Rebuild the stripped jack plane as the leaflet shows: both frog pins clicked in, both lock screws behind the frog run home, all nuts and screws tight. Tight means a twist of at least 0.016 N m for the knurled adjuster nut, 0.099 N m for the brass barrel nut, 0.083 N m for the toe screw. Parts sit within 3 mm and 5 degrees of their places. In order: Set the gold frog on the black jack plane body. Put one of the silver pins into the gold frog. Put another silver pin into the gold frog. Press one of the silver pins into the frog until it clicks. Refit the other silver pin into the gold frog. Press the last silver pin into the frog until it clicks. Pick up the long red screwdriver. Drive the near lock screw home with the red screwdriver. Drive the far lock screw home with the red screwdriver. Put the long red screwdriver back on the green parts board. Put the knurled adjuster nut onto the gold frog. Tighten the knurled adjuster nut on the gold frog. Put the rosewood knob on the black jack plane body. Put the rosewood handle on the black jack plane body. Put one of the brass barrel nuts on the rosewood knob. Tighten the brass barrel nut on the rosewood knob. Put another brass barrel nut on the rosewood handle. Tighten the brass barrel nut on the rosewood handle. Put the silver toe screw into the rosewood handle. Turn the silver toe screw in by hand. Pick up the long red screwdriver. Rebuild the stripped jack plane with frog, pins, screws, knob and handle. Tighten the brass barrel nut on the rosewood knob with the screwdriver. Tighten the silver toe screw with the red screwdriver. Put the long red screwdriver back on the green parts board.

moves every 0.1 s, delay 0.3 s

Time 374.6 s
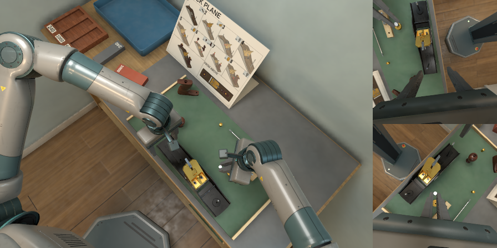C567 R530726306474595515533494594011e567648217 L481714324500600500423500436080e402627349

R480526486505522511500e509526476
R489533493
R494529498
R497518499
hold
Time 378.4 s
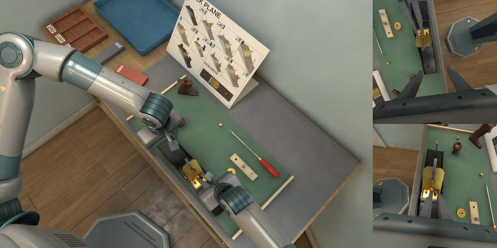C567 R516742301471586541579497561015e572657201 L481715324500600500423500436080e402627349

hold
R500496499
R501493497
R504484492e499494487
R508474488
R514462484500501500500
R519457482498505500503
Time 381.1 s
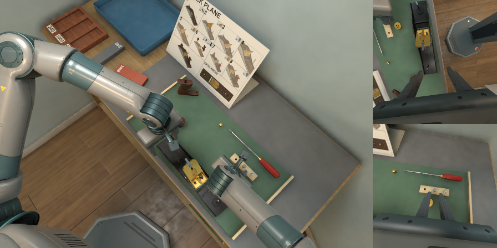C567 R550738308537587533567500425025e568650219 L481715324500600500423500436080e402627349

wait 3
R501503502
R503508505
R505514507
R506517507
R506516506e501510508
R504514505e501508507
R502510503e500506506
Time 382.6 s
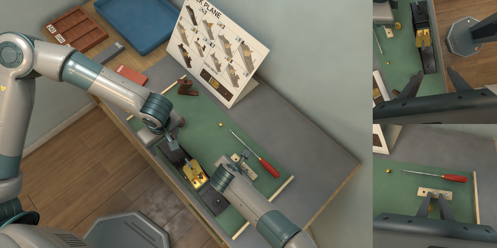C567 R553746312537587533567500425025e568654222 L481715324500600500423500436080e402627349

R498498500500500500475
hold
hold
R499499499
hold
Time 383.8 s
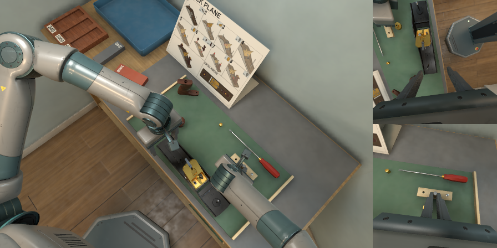C567 R554747312537587533567500425011e568655222 L481715324500600500423500436080e402627349

R475461488491475503500e496476478
R463468482487461505500e499482472
R455475479487451507500e502492469
R450478477490445508500e505502467
R448480477495442508500e507510468
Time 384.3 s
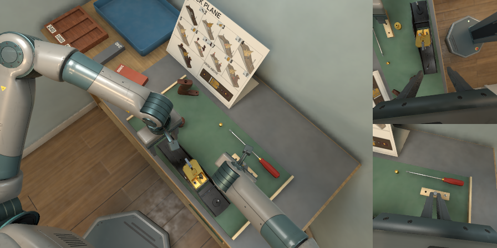C567 R551735311532588534575498434011e567648217 L481715324500600500423500436080e402627349

R447483476500441508500e510519467
R447487476505441508500e511526469
R448494477511442508500e512534469
R452503478514446507500e512538473
R463518483513461506500e510537481
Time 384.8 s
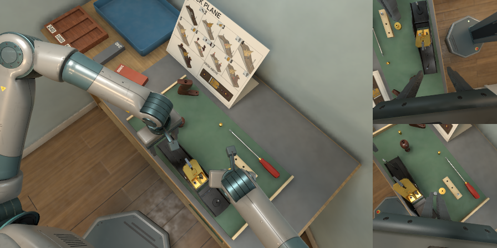C567 R531726301498594534600501503011e569648203 L481714324500600500423500436080e402627349

R475531488508478504500e507530493
R486533494504491502500
R493526497
R497515499500499500500
hold
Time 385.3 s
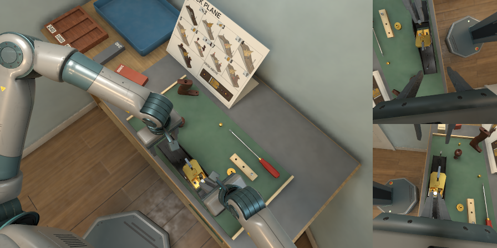C567 R514729293466587536576503565011e573661193 L481715324500600500423500436080e402627349

hold
hold
hold
hold
hold
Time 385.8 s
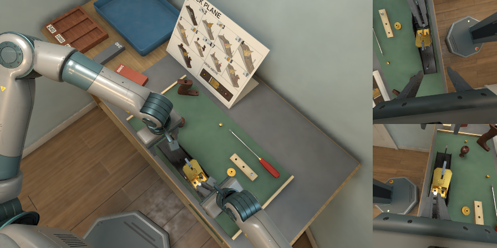C567 R513736293464587535574503567011e574664194 L481715324500600500423500436080e402627349

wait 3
R496502502
R494506505
R491511507
R491514509
R492512507
R495509504
R497506501
R498503500
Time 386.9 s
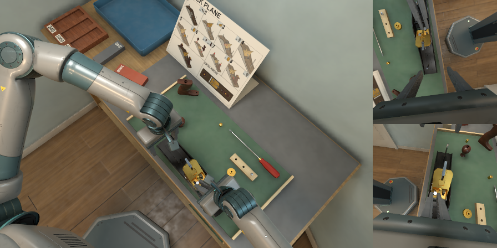C567 R511739295464587535574504567011e574665197 L481715324500600500423500436080e402627349

hold
R499500500500500500510
R499499500500500500504
hold
hold
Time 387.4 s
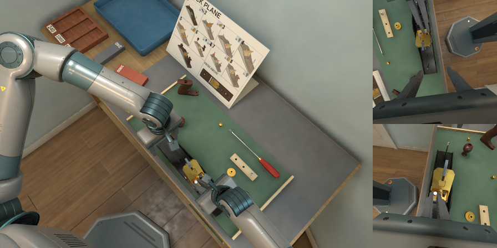C567 R510742296464587535574503567011e574666199 L481715324500600500423500436080e402627349

hold
hold
hold
hold
R500497499
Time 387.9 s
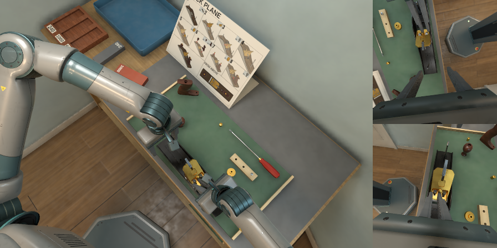C567 R510742296464587535575504567015e574666199 L481715324500600500423500436080e402627349

R501494498500500499500
R504490496498500497503
R506488496494501493508
R508492498487501487500e491469534
R508498500481502481503e484459557
R507504502477502477500e478456573
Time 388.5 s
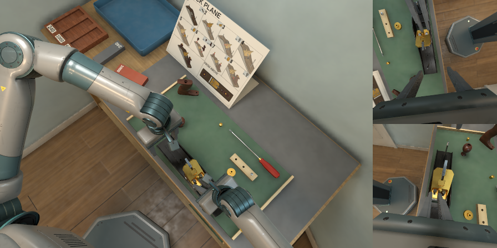C567 R511740295466587535575503566022e574666199 L481715324500600500423500436080e402627349

R506507503476502476500e472461580
R503510503478501479500e469470577
R500512503481501482500
R499511501486500487500
R498507501491500491500
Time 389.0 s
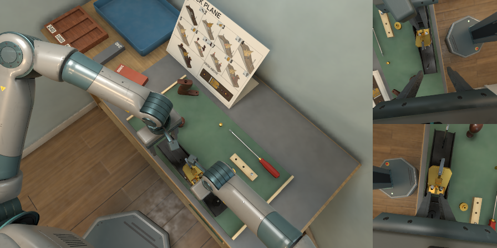C567 R514741295489599512576501564026e568651220 L481714324500600500423500436080e402627349

R499504500495500495500
hold
R499500499
hold
hold
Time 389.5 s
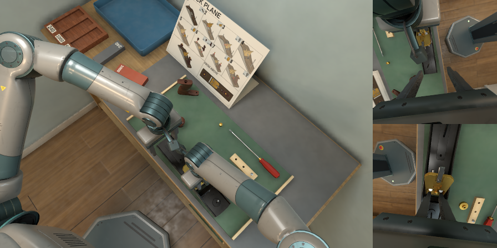C567 R515745296507599492577500564026e558645240 L481715324500600500423500436080e402627349

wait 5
R499499500500500500493
hold
hold
hold
hold
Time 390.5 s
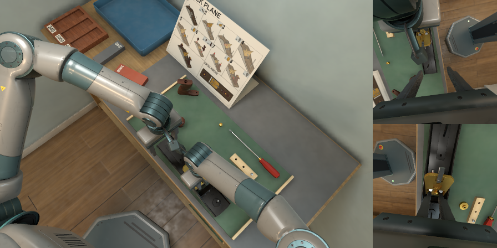C567 R515745296507599492577500564019e558645240 L481715324500600500423500436080e402627349

R498499500
hold
R497499501
hold
R498499501
R498499501
hold
R498499500
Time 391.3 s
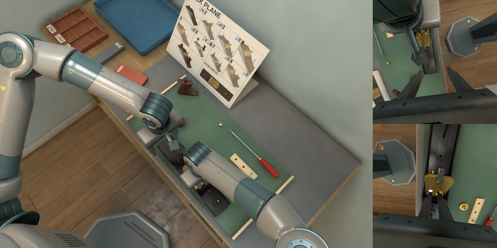C567 R514745297507599491577500564019e558645241 L481715324500600500423500436080e402627349

R498499501
hold
hold
hold
hold
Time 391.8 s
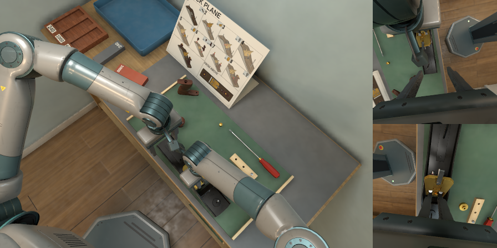C567 R514745297508599491577500564019e558645242 L481715324500600500423500436080e402627349

R498499500
hold
hold
hold
hold
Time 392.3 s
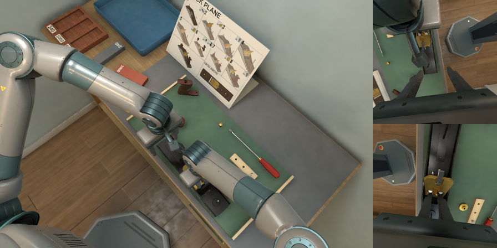C567 R514745297508599491577500564019e557645242 L481715324500600500423500436080e402627349

hold
hold
hold
hold
hold
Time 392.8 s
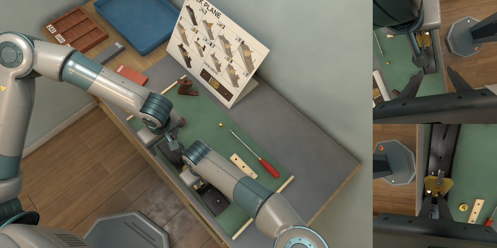C567 R513745297508599491577500564019e557645242 L481715324500600500423500436080e402627349

hold
R499499500
hold
hold
hold
hold
